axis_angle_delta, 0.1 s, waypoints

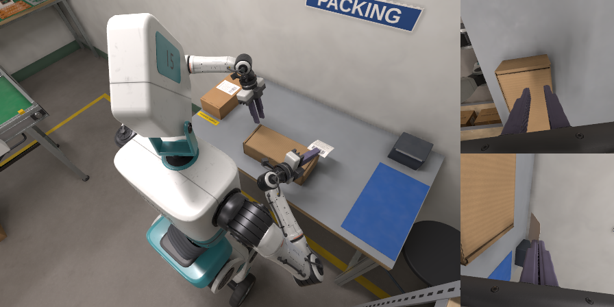R 487 -232 162, 94 -24 -23, 24 -1 97, 0. L 512 52 169, 0 -26 -97, 100 0 0, 27. Base. Camera -110 -385 976, 40 43 -81, 62 -78 -10

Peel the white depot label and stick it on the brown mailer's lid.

right position: -2.9 9.6 -0.7; rotation: -0.52 0.83 0.22 0.5; gripper: 0.3
left position: 0.0 0.0 0.0
base: 0.0 0.0 0.0
